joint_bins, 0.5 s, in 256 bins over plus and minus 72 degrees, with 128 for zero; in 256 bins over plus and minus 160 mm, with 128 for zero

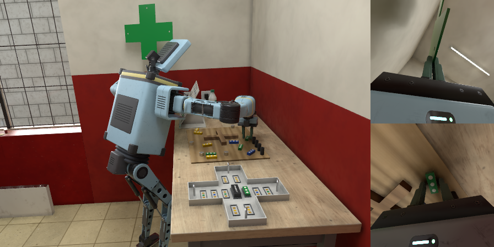R joints 100 83 -83 108 -94 86 1, 413 -480 27, 0 -2 -100, 40 -91 1, 34. L joints 53 -10 25 137 -58 23 132, 345 343 477, 7 3 100, -87 -49 8, 4. Torso joints 440. Base. Camera -855 -1374 635, 62 72 -32, 74 -67 -5

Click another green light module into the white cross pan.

128 128 128 128 129 128 127 0 128 128 128 128 128 128 128 1 128 128 128 128
